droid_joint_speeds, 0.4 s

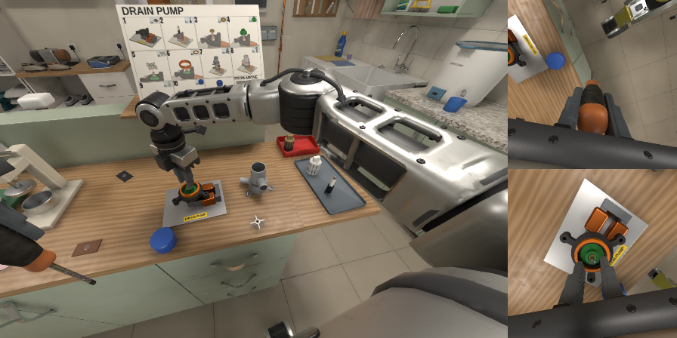R joints 92 0 -101 64 97 -81 112, 495 43 111, 0 0 -100, -75 -66 0, 22. L joints 112 60 -79 132 -60 104 125, 280 200 287, -2 -1 -100, -74 67 1, 29. Torso joints 457. Base. Head -20 44. Camera 117 -28 474, 68 -25 -69, -34 -94 0

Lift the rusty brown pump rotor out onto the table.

[-0.08, -0.01, -0.03, -0.03, -0.05, 0.06, -0.01, 0.80, 0.00, 0.00, 0.00, 0.00, 0.00, 0.00, 0.00, 1.00, 0.000, 0.000, 0.000, 0.000, 0.00, 0.00]
